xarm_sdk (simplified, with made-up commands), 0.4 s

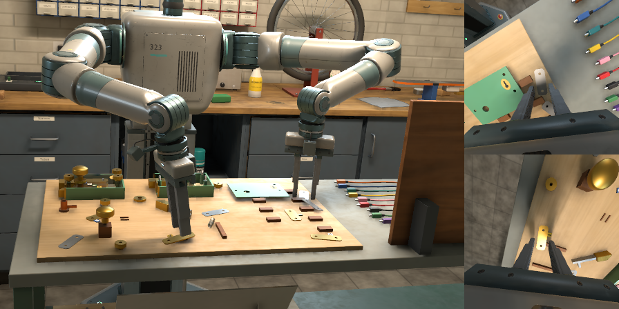R 754 -62 929, -3 17 -99, -98 -20 -1, 38. L 500 320 904, 0 0 -100, 34 94 0, 38. Base. Camera 2021 -291 1481, -93 24 -28, 23 97 7
right.set_servo_cartesian([753.7, -62.2, 928.7, -179.6, 9.6, -78.4])
right.set_gripper_position(250)
left.set_servo_cartesian([499.8, 319.5, 904.1, 179.8, 0.1, 160.4])
left.set_gripper_position(252)
base.move(0.0, 0.0, 0.0)

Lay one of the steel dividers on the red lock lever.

right.set_servo_cartesian([753.7, -62.2, 928.6, -179.6, 9.7, -78.4])
left.set_servo_cartesian([499.9, 320.0, 903.0, 179.8, 0.0, 160.4])
left.set_gripper_position(100)
base.move(0.1, -0.1, 0.0)
